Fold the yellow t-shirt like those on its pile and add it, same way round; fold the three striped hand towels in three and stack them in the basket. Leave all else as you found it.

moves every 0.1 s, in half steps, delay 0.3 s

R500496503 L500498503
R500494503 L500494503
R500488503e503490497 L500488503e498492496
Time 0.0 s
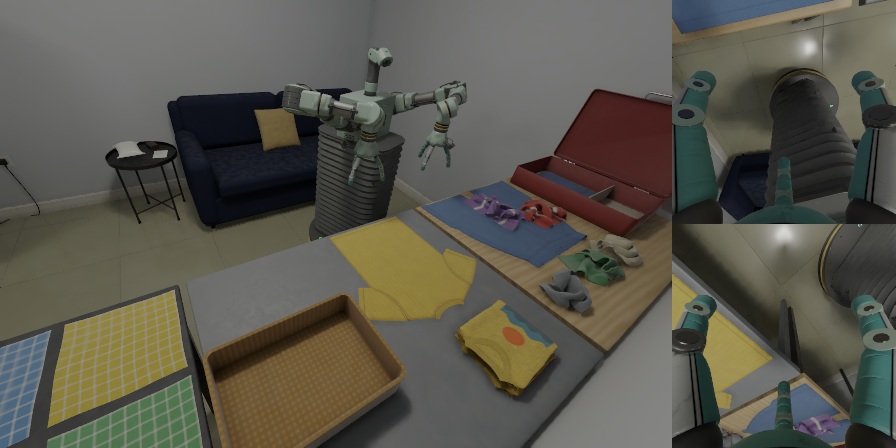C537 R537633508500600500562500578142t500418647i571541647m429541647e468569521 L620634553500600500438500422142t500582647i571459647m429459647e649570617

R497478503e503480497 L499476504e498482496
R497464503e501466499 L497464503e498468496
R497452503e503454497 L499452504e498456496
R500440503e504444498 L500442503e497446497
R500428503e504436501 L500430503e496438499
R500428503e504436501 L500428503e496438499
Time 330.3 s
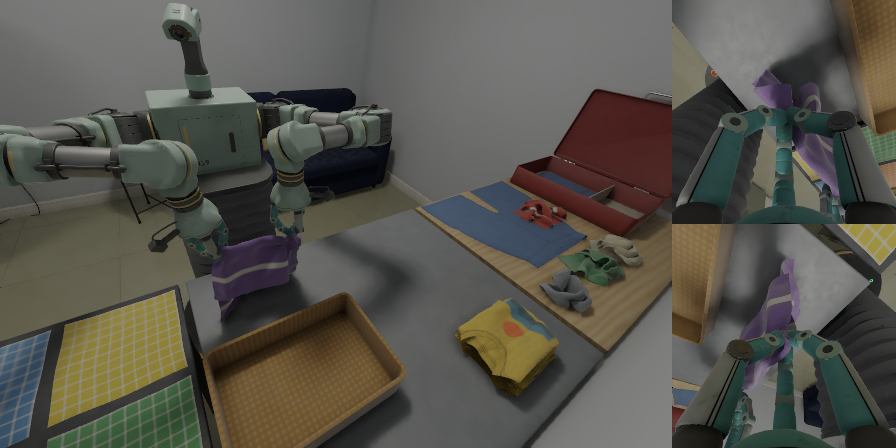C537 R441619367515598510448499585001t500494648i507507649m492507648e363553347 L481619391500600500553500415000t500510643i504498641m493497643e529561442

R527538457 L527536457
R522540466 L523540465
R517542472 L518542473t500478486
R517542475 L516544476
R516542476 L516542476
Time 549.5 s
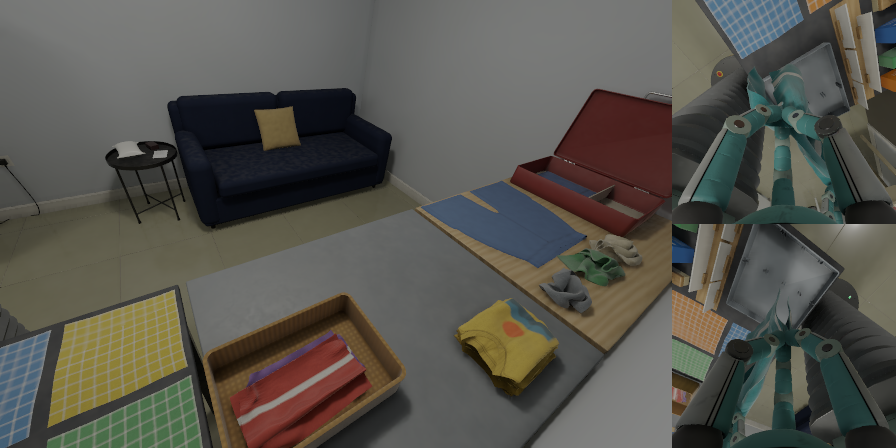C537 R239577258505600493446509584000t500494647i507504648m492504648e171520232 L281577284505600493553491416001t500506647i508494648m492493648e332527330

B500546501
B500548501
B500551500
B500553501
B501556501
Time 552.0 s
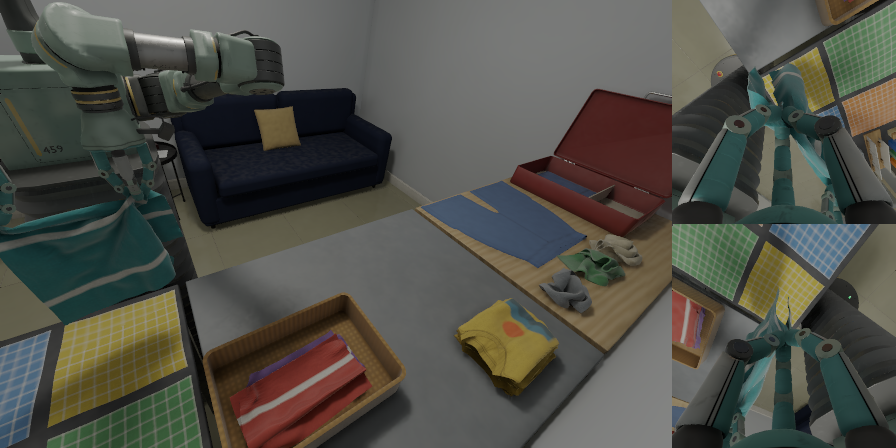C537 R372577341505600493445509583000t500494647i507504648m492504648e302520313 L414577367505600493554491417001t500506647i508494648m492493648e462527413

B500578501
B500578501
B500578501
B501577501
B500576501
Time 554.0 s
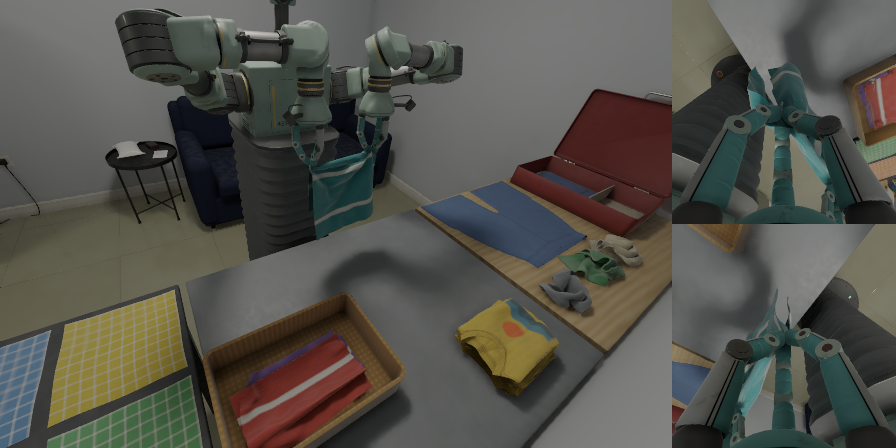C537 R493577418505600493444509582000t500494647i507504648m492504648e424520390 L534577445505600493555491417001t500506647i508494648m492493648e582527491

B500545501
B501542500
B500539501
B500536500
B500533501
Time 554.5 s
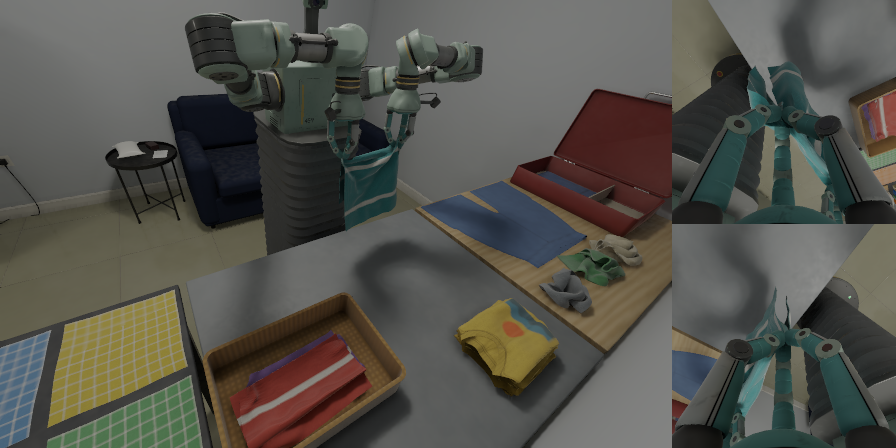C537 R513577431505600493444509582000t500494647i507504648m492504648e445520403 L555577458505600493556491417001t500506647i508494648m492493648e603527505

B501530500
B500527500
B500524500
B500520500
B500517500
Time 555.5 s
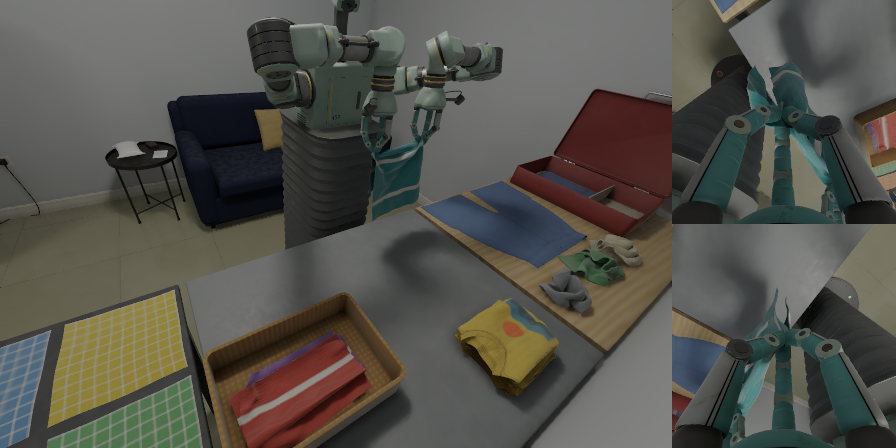C537 R535577445505600493444509582000t500494647i507504648m492504648e468520418 L576577473505600493556491417001t500506647i508494648m492493648e626527520

hold
hold
hold
hold
hold
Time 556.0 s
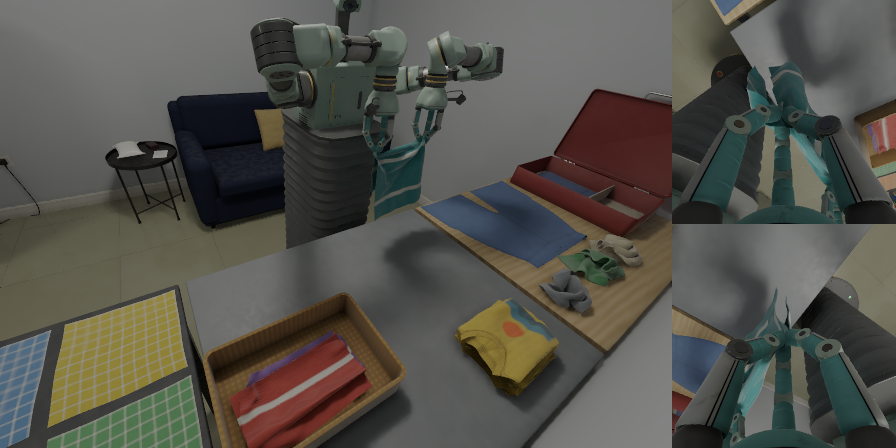C537 R536577446505600493444509582000t500494647i507504648m492504648e470520419 L577577473505600493556491418001t500506647i508494648m492493648e627527521

hold
hold
hold
hold
hold
hold
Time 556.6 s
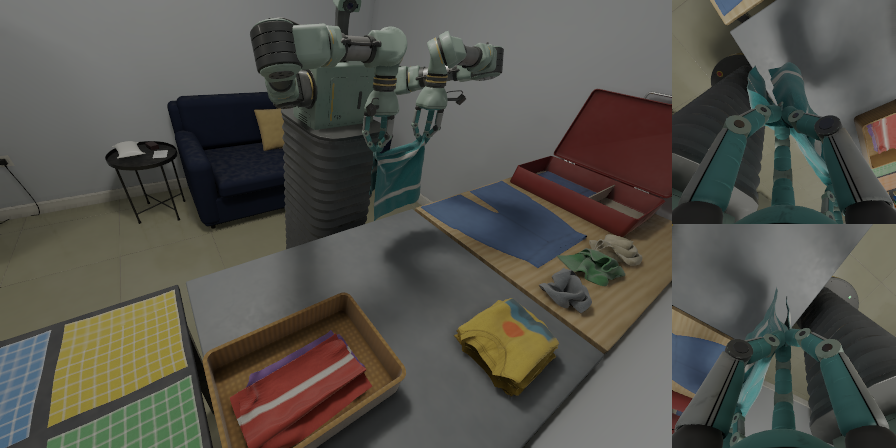C537 R536577446505600493444509582000t500494647i507504648m492504648e470520419 L577577473505600493556491418001t500506647i508494648m492493648e627527521

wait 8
R497500503 L499500501
R495508503 L496514502
R492520503500502500500 L495532503
R489530504 L492546503501502501500
R487534502501502501500 L490554505
R486536504501502501500 L489556504
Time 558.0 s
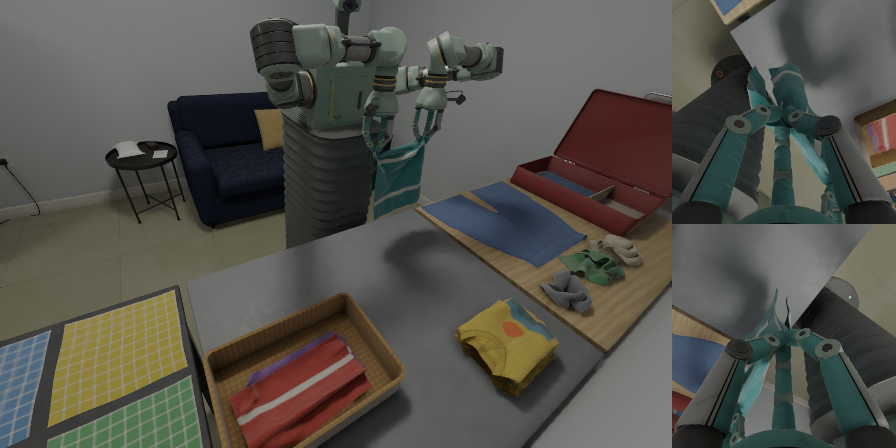C537 R536578446505600493444509582000t500494647i507504648m492504648e470520419 L577578473505600493556491418001t500506647i508494648m492493648e627527521

R486536504 L489556504500502500500
R486536504501502501500 L490556502500502500500
R486536504 L490556502
R486536504501502501500 L492556503501502501500
R486536504501502501500 L490556505501502501500
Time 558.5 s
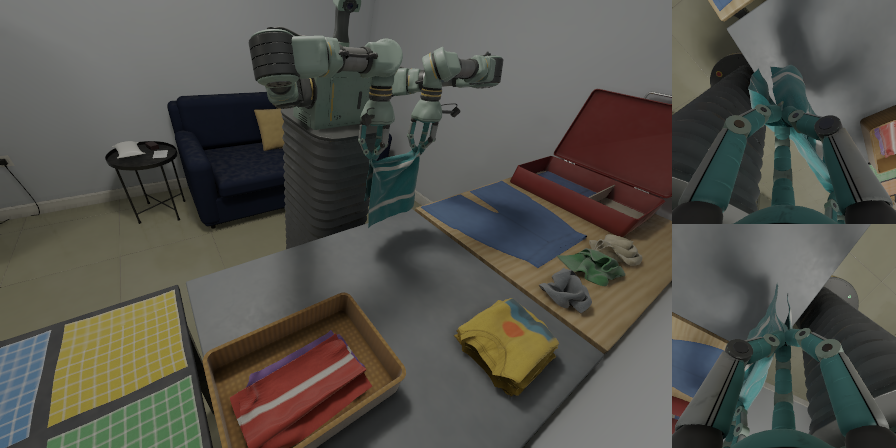C537 R534584446505600493445508583000t500494647i507504648m492504648e469524417 L576588473505600494555492417001t500506647i508494648m492493648e628534519

R487534502501504501500 L492556503
R486536504 L490556505501502501500
R486536504 L492556503
R486536504500502500500 L490556505501504501500
R486536504501502501500 L492556503
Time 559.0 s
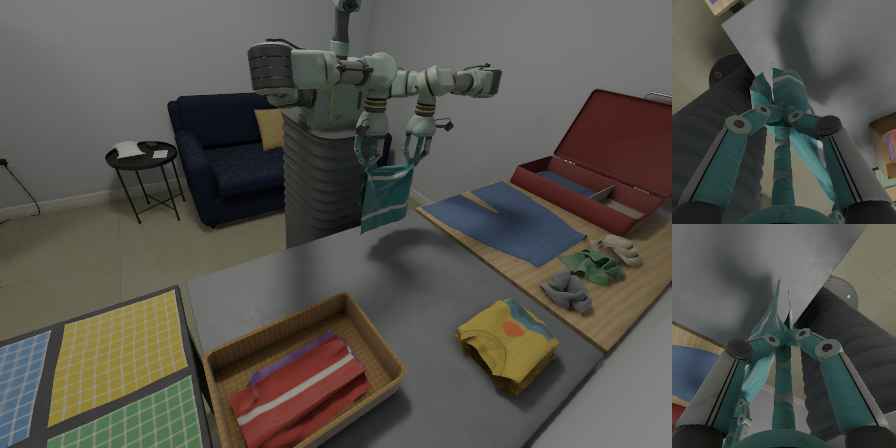C537 R531591446504600494446507584000t500494647i507504648m492504648e468529415 L574599474504600495554493416001t500506647i508494648m492493648e629541517

R486534504 L492556503
R486536504501504501500 L492556503500502500500
R487534502 L492552503
R490524502 L493538505
L496522504
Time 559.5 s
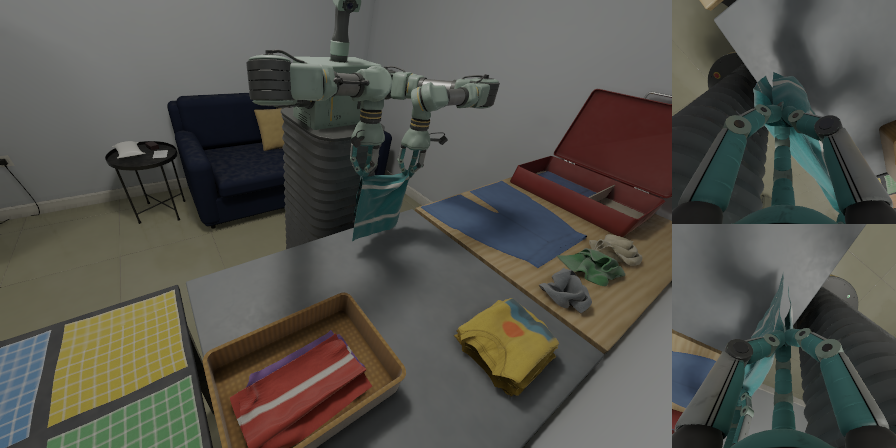C537 R529599447503600495447506584000t500494647i507504648m492504648e467534414 L573610474503600495553494415001t500506647i508494648m492493648e629549515

hold
R497498503
hold
hold
L500498503
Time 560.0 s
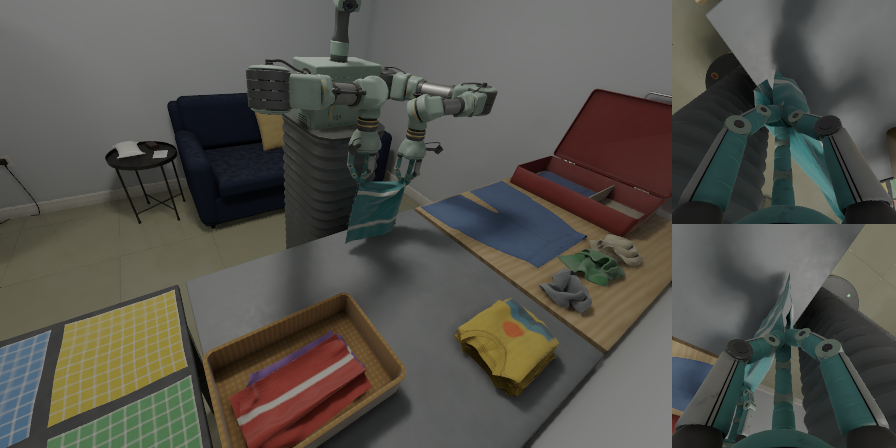C537 R528604447503600496448505585000t500494647i507504648m492504648e467537413 L571617474503600495552494415001t500506647i508494648m492493648e629554514

hold
hold
hold
hold
hold
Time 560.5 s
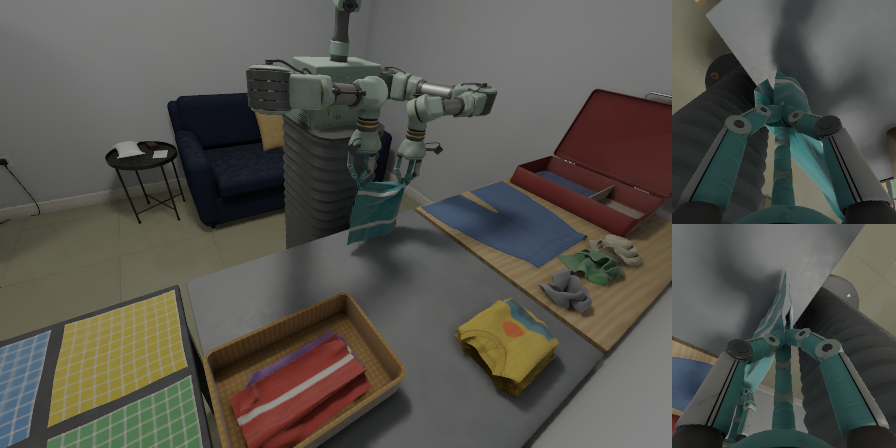C537 R528604447503600496448505585000t500494647i507504648m492504648e467537413 L571617474503600495552494415001t500506647i508494648m492493648e629554514

hold
hold
hold
hold
hold
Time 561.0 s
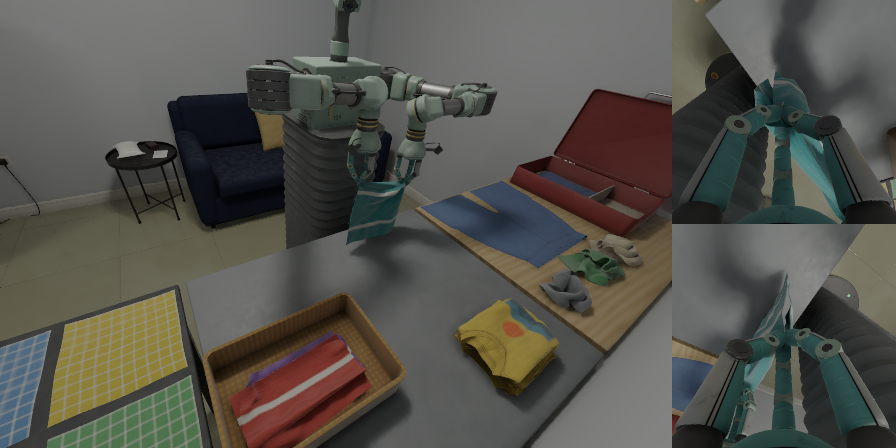C537 R528604447503600496448505585000t500494647i507504648m492504648e467537413 L571617474503600495552494415001t500506647i508494648m492493648e629554514

R505506491 L507508493
R514516481 L513518479
R521526470 L518526468
R525530466 L520530462503500500500
R526532464 L520530462
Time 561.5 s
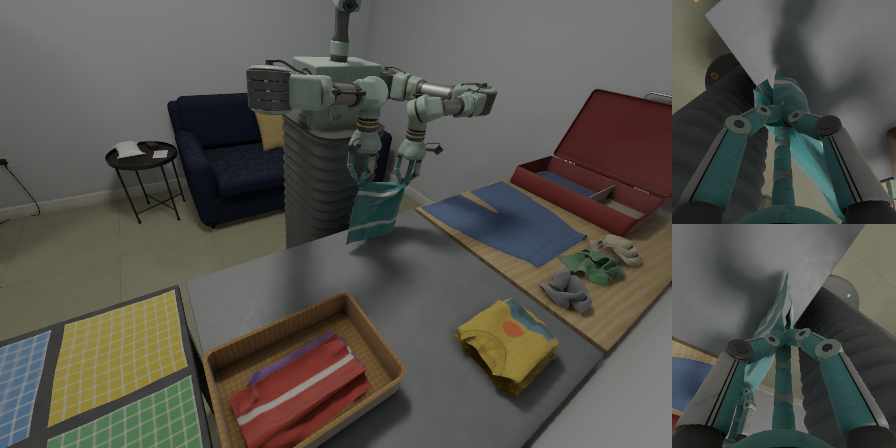C537 R528604447503600496448505585000t500494647i507504648m492504648e467538413 L571617474503600495552494415001t500506647i508494648m492493648e629554514

R525532466 L520530462
R525532466 L520532465
R522534466 L520534465
R522536466 L522536466
R522538466 L523536465
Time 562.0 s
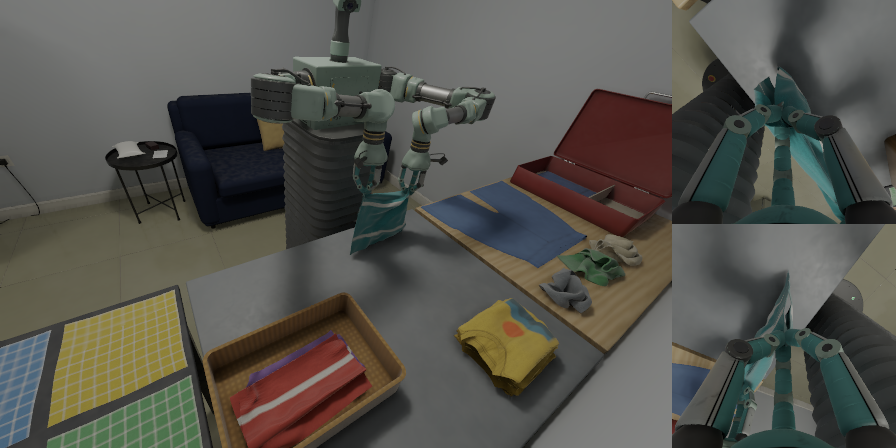C537 R533610440503600496448505585000t500494647i507504648m492504648e469541412 L575624466503600497552496415001t500506647i508494648m492493648e628557512

R520538465 L523536465
R522536463 L522536466
R523536465 L522536466
R522538466 L522536466
R522538466 L523536465
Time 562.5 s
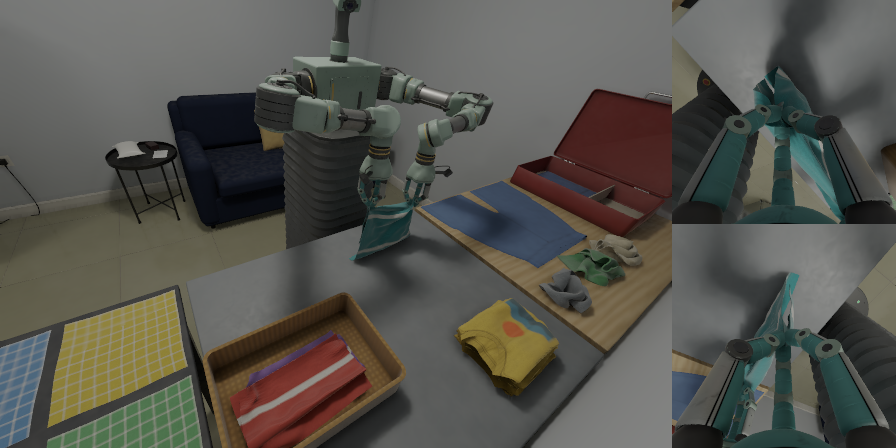C537 R537618433503600496448505585000t500494647i507504648m492504648e470546412 L580631459503600497552496415001t500506647i508494648m492493648e627561511

R520538465 L523536465
R522536463 L523534465
R522536463 L520536465
R522538466 L521534468
R520536465 L519532469
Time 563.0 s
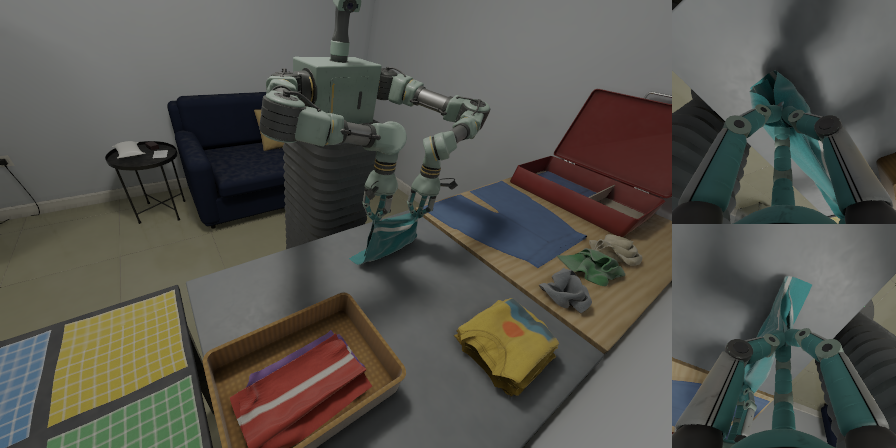C537 R541625426503600496448505585000t500494647i507504648m492504648e473551411 L584638452503600497552496415001t500506647i508494648m492493648e625566509

R520538465 L518530471
R520536465 L518528471
R522536466 L520528472
R522536466 L520528472
R523536465 L518528471
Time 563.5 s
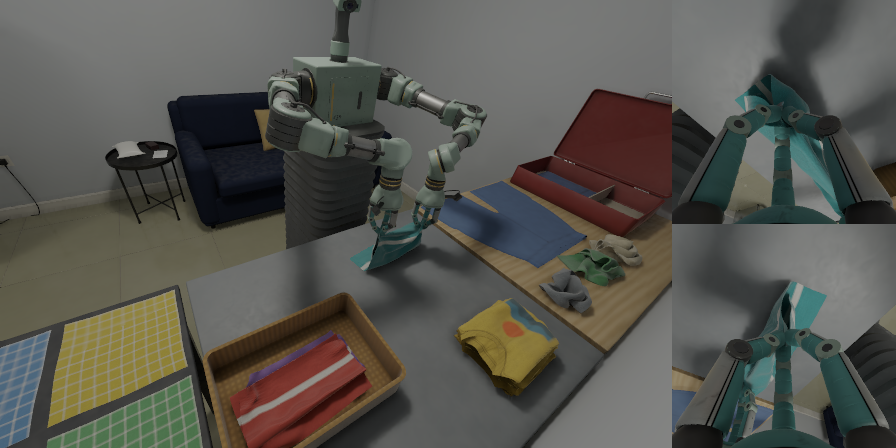C537 R546633419503600496448505585000t500494647i507504648m492504648e476556412 L588645445503600497552496415001t500506647i508494648m492493648e623570506

R520536465 L518528471
R522536466 L518528471
R520536465 L518528471
R522536466 L517528472
R522538466 L518528473
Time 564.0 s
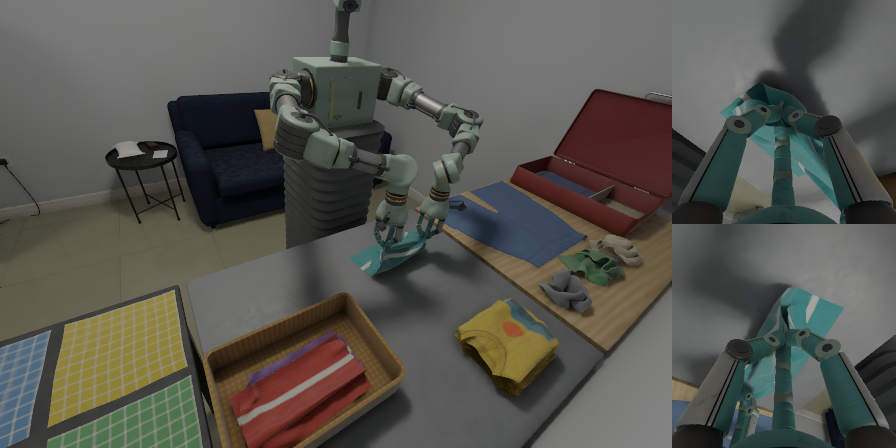C537 R550640412503600496448505585000t500494647i507504648m492504648e480561413 L592651439503600497552496415001t500506647i508494648m492493648e620573503

R522538463497500500500 L516524476
R522538463496500499500 L513518479497500497500
R523538462493500496500 L512514484
R524538460491500495500 L509512487
R524538460491500495500 L509512487496500499500
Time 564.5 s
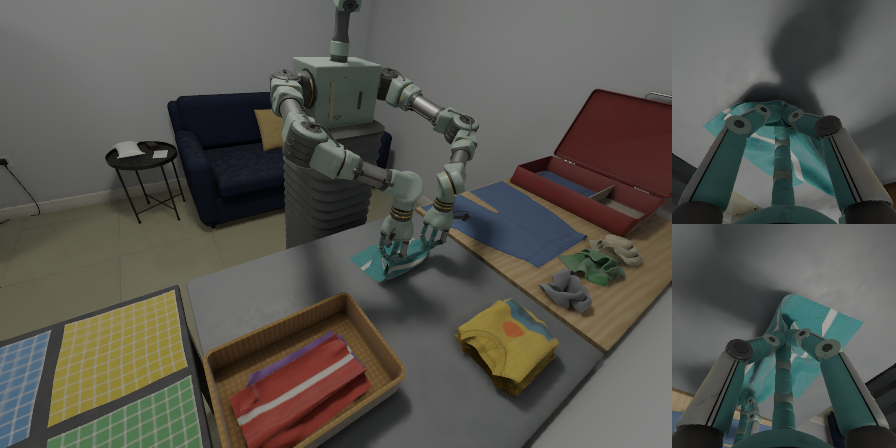C537 R555648405503600496448505585000t500494647i507504648m492504648e485566414 L595657434503600497552496415001t500506647i508494648m492493648e616577500

R524538460491500495500 L508512488496500499500
R523540462493500496500 L509512487
R522538463493500496500 L508512488497500497500
R515528474 L507508493
hold
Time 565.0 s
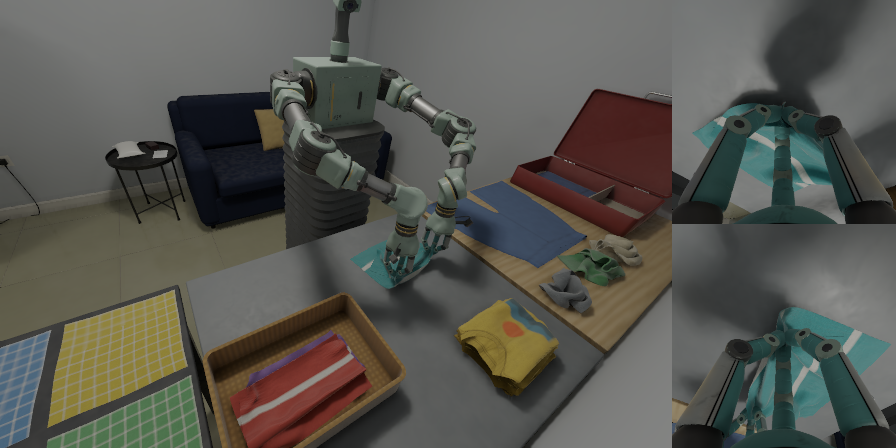C537 R560656396505599491448511585000t500494647i507504648m492504648e491572417 L597660430504600494552493415001t500506647i508494648m492493648e614579499

hold
hold
R499496501499502499500
hold
hold
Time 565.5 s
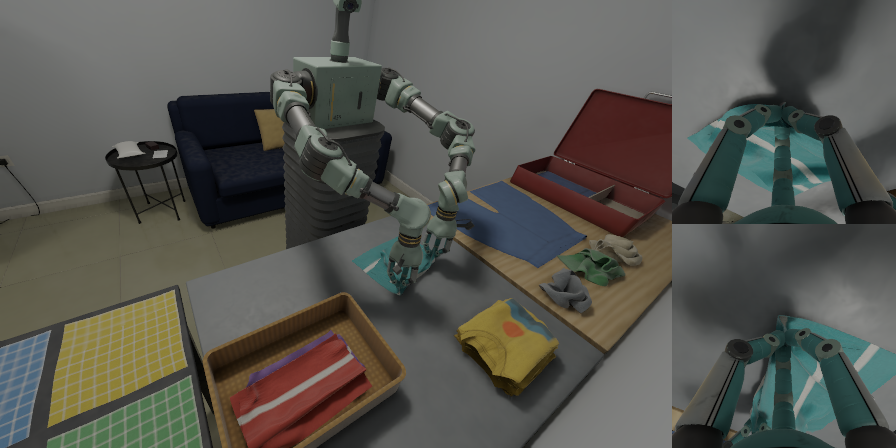C537 R562661392507599489448513584000t500494647i507504648m492504648e495576419 L598661428505600493552492415001t500506647i508494648m492493648e612580498

hold
Rt500531477i463479464m539478462 Li463523463m536523463
Rt500520485i473484476m529484475 Lt500479485i473517476m527518476
Rt500498496i496498493m506498492 Lt500502496i495505492m505505492
Rt500482499i513508498m488508498 Lt500518499i513495498m488495498
Rt500480500i516510499m485511499 Lt500521500i516492499m485493499
Rt500479501i517511501m482512501 L499496501t500521501i517490501m483491501
Rt500492501i509505502m490506501 Lt500508501i509494501m491495501
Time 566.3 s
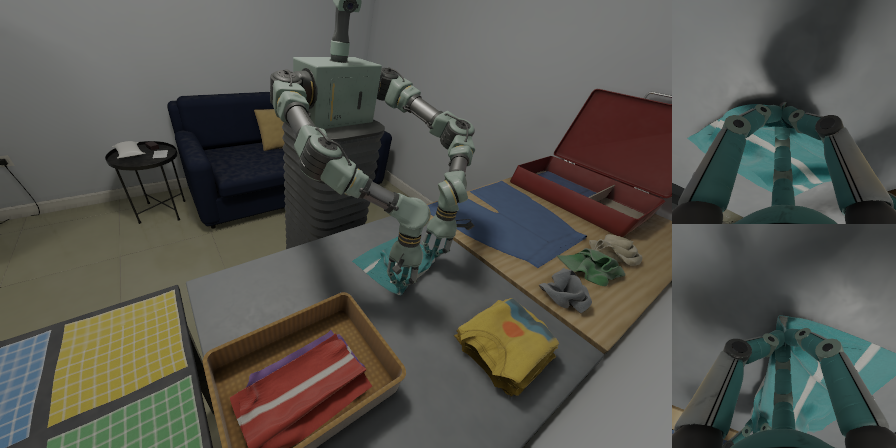C537 R562661392507599488449514585000t500493646i508504647m491503648e495577419 L598661429505600493552492415002t500507647i508494647m492493648e612580498

Rt500499500i503502501m497501500 Lt500501500i502498500m497499500
Ri499499500m501499500 Li499500500m501500500
Rt500502500i499499500 Lm501501500
Lt500499500
hold
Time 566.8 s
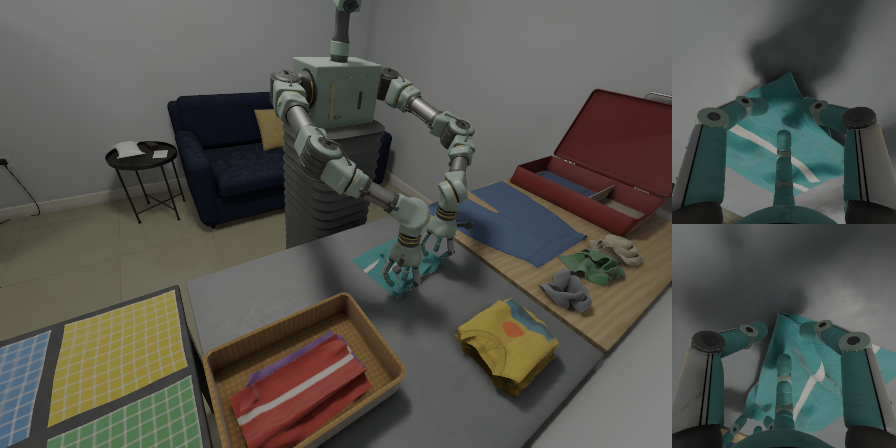C537 R562661392507599488449514585039t500472647i524514647m476514646e495577419 L598661428505600493552492415039t500528647i524486646m476486646e612580498

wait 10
R499496504
hold
hold
hold
R495470509503504500500 L495470509500496500500
R490444515503508500500 L491444513499490501500
R486420519506512500500 L488418519500484503500
R483416525506516500500 L486412522500480503500
R474434536507522501500 L479430532502472504500
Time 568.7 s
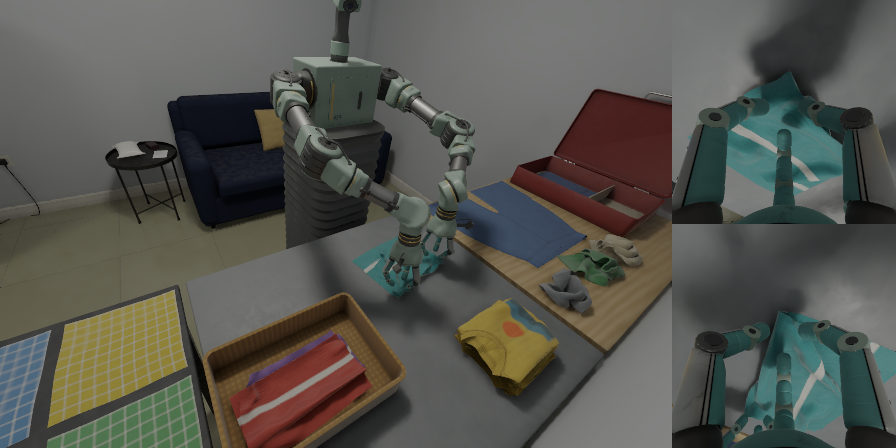C537 R562659392507599489449513585036t500474646i523513647m477513646e495576419 L598660429505600494553492415036t500526646i523487646m477487646e612580498

R466456550507530501500 L473452540502464504500
R457476558507536501500 L468474549502458504500
R454484564506540500500 L465484552502456504500
R453488565506542500500 L464488553502454504500
R453488565506542500500 L462490555502454504500
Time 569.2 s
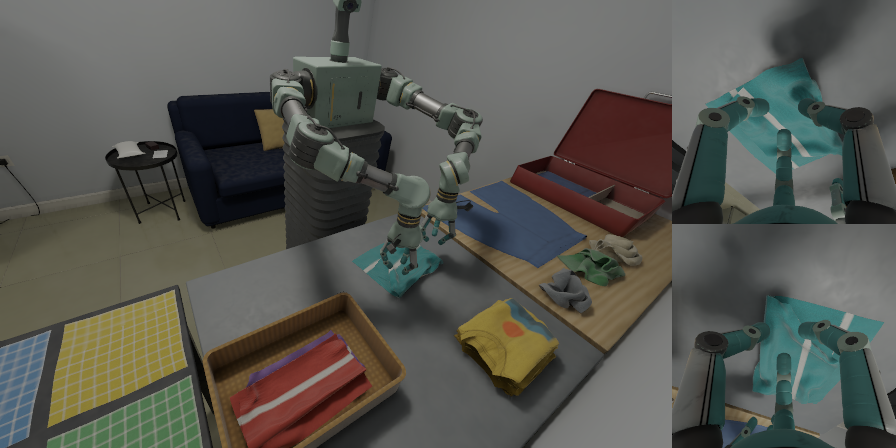C537 R558647398506599491461510592036t500474646i523513647m477513646e489568415 L595647434504600494566493425036t500526646i523487646m477487646e618572501

R453490565507540501500 L461490553502454504500
R453492565507540501500 L464492553502454504500
R451502561507540501500 L462500552503452503500
R452512557506542502500 L463512550503450503500
R449520551506542502500 L462520549503450503500
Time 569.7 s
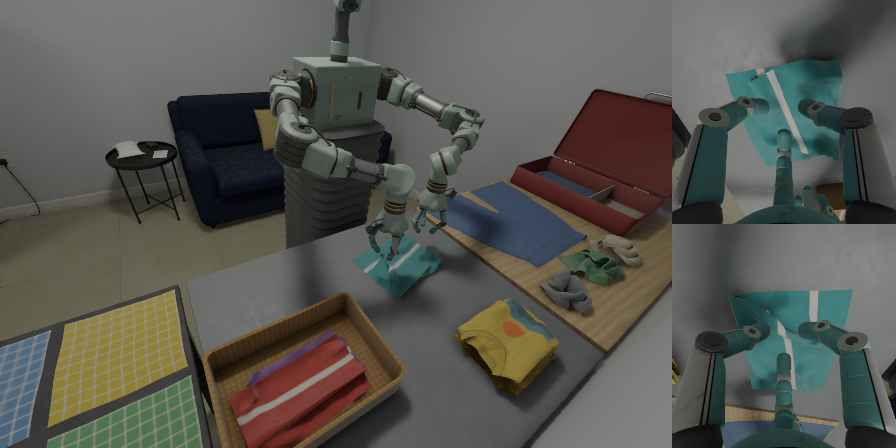C537 R550645410504600494487507599036t500474646i523513647m477513646e480566413 L588645443503600496585496448036t500526646i523487646m477487646e621573505

R451524550506542502500 L463524548503448503500
R449526548504540501500e469522499 L463526548503448503500
R451526550504540501500e470526500 L463526548503448503500
R451526550504540501500 L463528548501450501500
R453524547506540502500 L466526545500452503500
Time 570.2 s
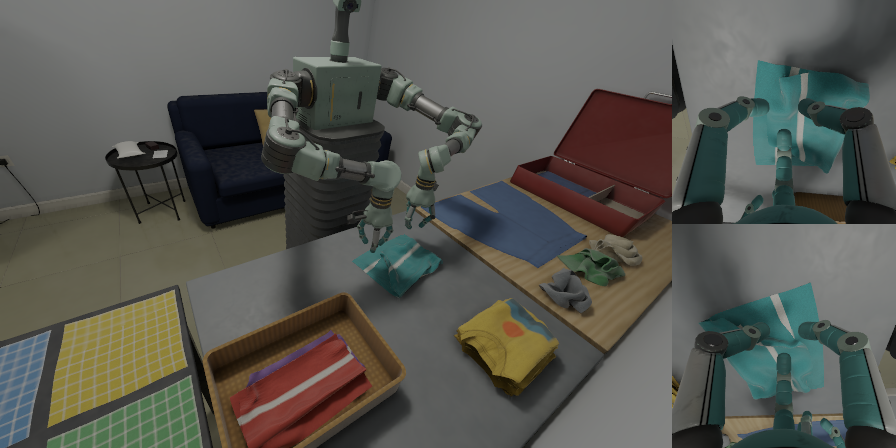C537 R540648420501600497514503599036t500474646i523513647m477513646e473570412 L581648453502600498598498478036t500526646i523487646m477487646e623578508

R465518536504530501500 L475518534501464501500
hold
hold
hold
hold
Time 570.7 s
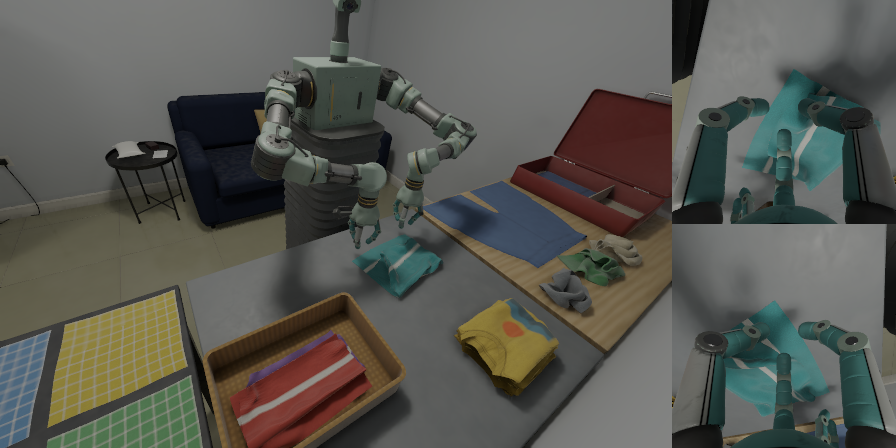C537 R532653429500600500538500593036t500474646i523513647m477513646e466575412 L575653460501600500600500509036t500526646i523487646m477487646e622586512

L499498501
R499500501 L499500501
R500512503499498501500 L500512503
R500526503 L500526503499502501500
R503538503499496501500 L502540504499504501500
R504544504500496500500 L502544504
R506546502500494500500 L504546504500506500500
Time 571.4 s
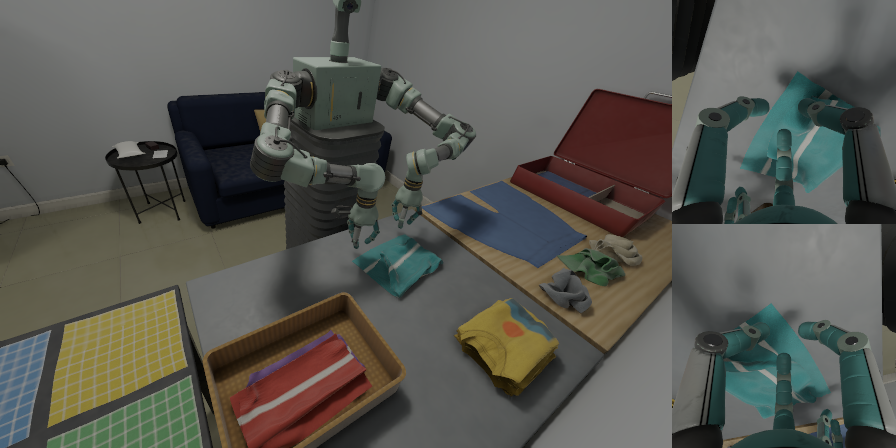C537 R531654429500600500539500592036t500474646i523513647m477513646e466576412 L574654461500600500599500511036t500526646i523487646m477487646e622587512

R504546504 L504546504
R504546501500496500500 L503546503500506500500
R503544503500496500500 L502544504
R503532503 L500532503
L500518503
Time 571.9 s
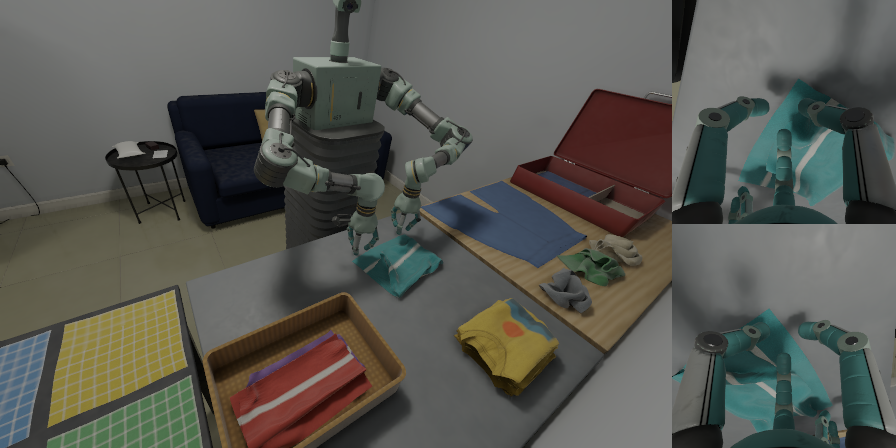C537 R532662429499600500537500593036t500474646i523513647m477513646e468581414 L575662461500600500600500508036t500526646i523487646m477487646e621592513

R500506503
hold
hold
hold
hold
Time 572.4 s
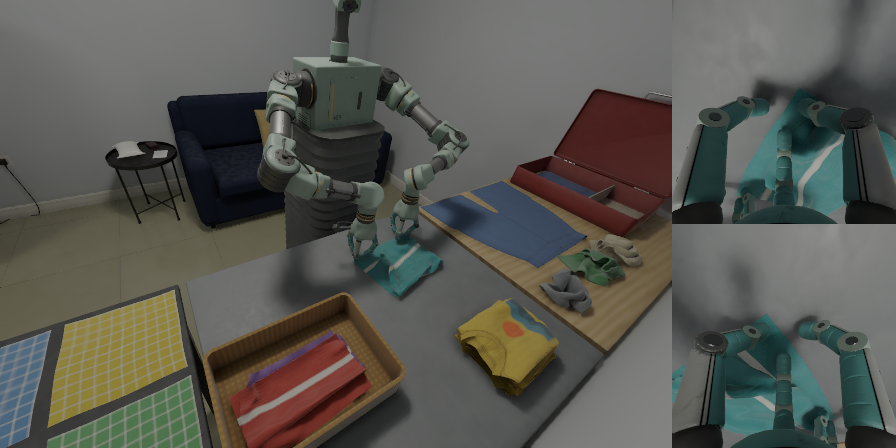C537 R533668429499600500535500594036t500474646i523513647m477513646e469585415 L575668461500600500600500507036t500526646i523487646m477487646e620595514

R499500501 L499500501
R499502501 L499502501
R499504501 L499504501
R499504501 L499506501
R500506503 L500506503
R500506503 L500506503
R500506503 L500506503
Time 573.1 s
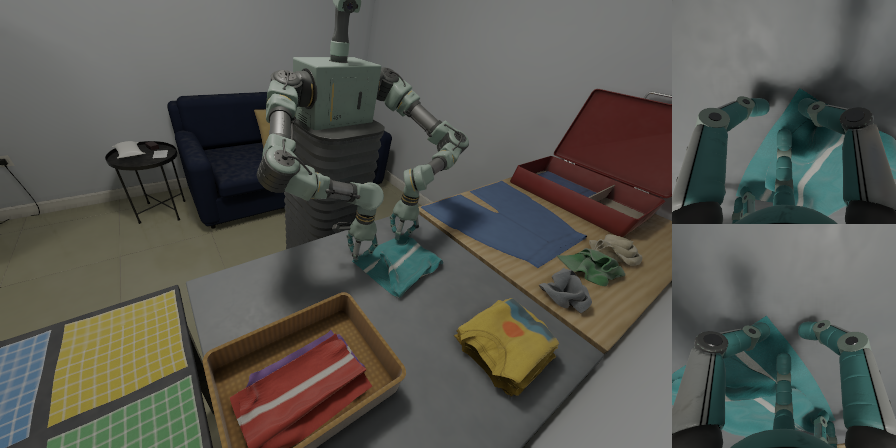C537 R533669429499600500535500594036t500474646i523513647m477513646e469585415 L575669461500600500600500507036t500526646i523487646m477487646e619596514

R499506501
hold
R499506501m500501501 Lm500500501
hold
hold
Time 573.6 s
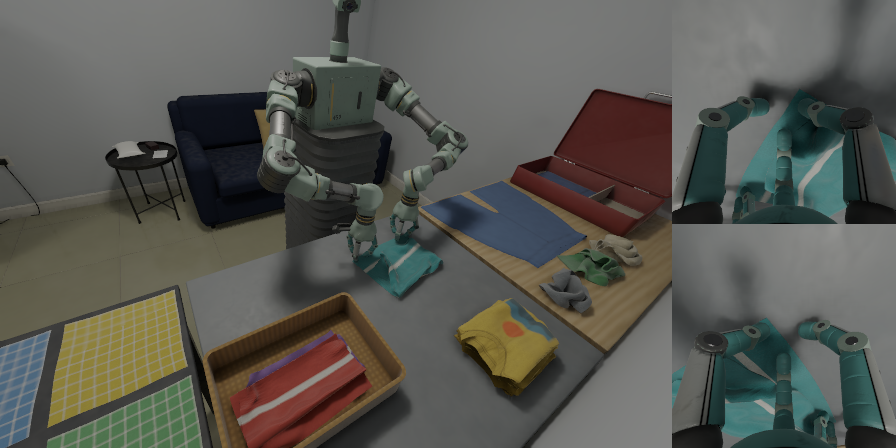C537 R533670429500600500535500594036t500474646i523513647m478513646e469586415 L575670461500600500600500507036t500526646i523487646m477487646e619596514

Rt500504500i495498500m503498501 L499504501t500496500i497502500m504502500
R502504504 L496504502
R503504505 L494504500t500496500
R502504507t500504501i495497500m503498501 L493502499t500496500i497502500m503502500
R502504507t500504501i496497500m503498501 L493502499i497502501m503502501
R502504507i496497500m503498501 L493504499t500497501i497502501m503502501
R503504508t500505500i495497500m504498500 L493504499t500497501i496502501m503501501
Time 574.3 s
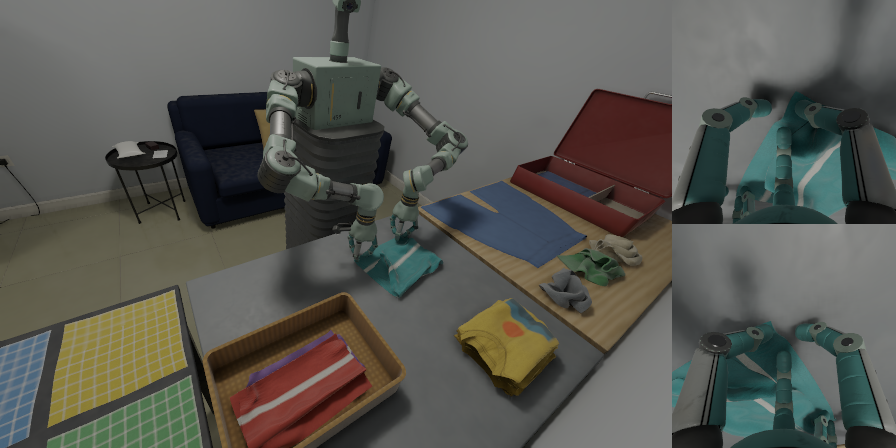C537 R534670430500600500535500594028t500478646i519511647m481511646e469586415 L575670461500600499600500507029t500522646i520488646m481489646e619596514

R503504508t500506500i495497500m505498500 L493504499t500496501i495503500m504501501
R505504510t500506500i495497500m505498500 L493504499t500495500i495503499m505501500
R505504510t500505500i495497500m504498500 L491504498t500495500i494503499m505502500
R503504508t500505500i495497500m504498500 L493504499t500495500i495503500m505502500
R503504508t500505500i495497500m504498500 L492504501t500496500i496502500m504502500
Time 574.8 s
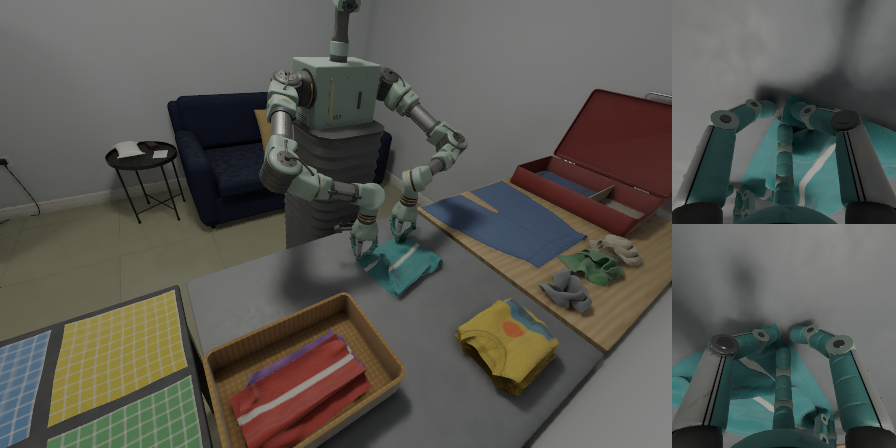C537 R535670430500600500535500594015t500484647i513507647m485508646e471586415 L574670460500600500600500507019t500517647i516491647m485492647e618597513

R503504508t500505500i495497499m504499500 L492504501t500496500i496502500m504502500
Rt500500499i494496499m505498500 L493504502500502500500t500501500i495503499m505502500
R500504506t500499499i494496499m504497500 L496504502t500501500i494503499
Ri494495499m504497500 Li494504499m501499500
Ri494496499m505497500 Li493503499
